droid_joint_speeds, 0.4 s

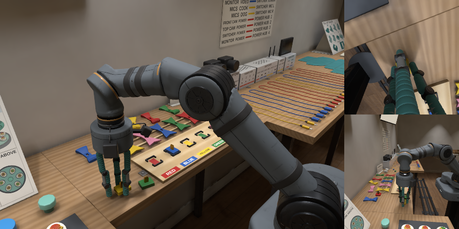R joints -95 74 40 63 -27 91 -119, 468 316 889, 1 0 -100, 92 39 1, 35. Torso joints 632. Base. Camera -52 613 1383, 65 -63 -43, -69 -72 0

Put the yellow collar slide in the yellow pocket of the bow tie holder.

[0.11, 0.14, -0.13, -0.04, -0.21, 0.27, 0.28, 0.76, 0.000, 0.000, 0.000, 0.000]
